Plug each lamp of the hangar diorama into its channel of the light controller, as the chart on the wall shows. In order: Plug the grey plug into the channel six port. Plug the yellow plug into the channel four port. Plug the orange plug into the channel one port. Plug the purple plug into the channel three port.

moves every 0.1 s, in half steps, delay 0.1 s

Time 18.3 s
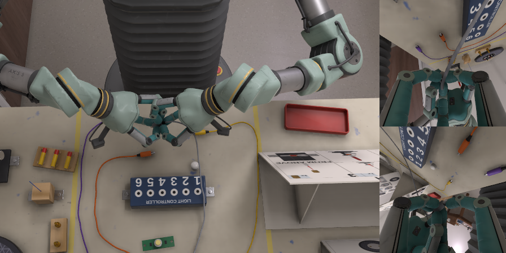C568 R487732347571571502488509599014t500484632i513507632m488507632e384698378 L488730345429571497515512402007t500511631i510495632m489494632e587712380

Rt500498500i501501500m499501500 Lt500483486i476512475m525513475
Rt500497500i503501500m497501500 Li475512475
Rt500496500i504502500m496501500
Rt500497500
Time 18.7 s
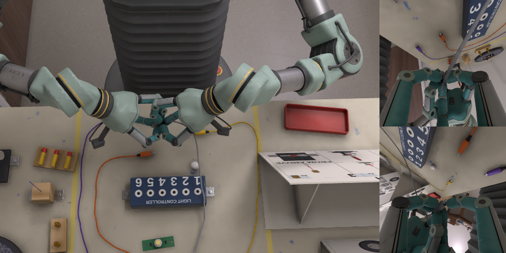C568 R487732347571571502488509599019t500481632i515509632m486508632e384698378 L488729345429571497515512402007t500511631i511496632m490493632e587712380

Rt500499500m497501499
hold
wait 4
R504496503
Lt500484487i474510475m523515475
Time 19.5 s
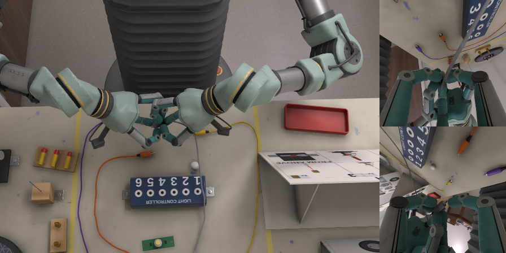C568 R487732347571571502489509599023t500480632i517510632m483510631e384698378 L488729345429571497515512402007t500511631i511496632m490493632e587712380

hold
hold
R483490502m500499501
R465482502500502500500 L498498501499500498500
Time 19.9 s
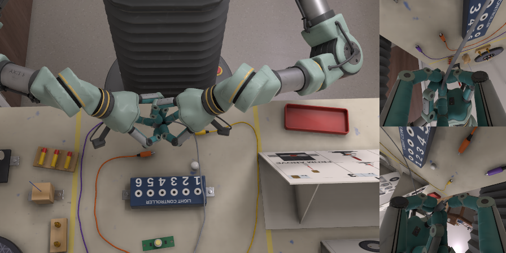C568 R487732347571571502488509599024t500480632i517510632m483510631e384698379 L488730345429571497515512402007t500511631i511496632m490493632e587712380

R442460504503504505500 L493500490501500488500
R429440510504506512500m501498499 L486500476500500478500t500485488i475509477m522514477
R431414518508510521500 L478502460501500466500t500489492i478506483m518512483
R442400526509516527500m500500499 L473502451502500459500i479506484m517512484
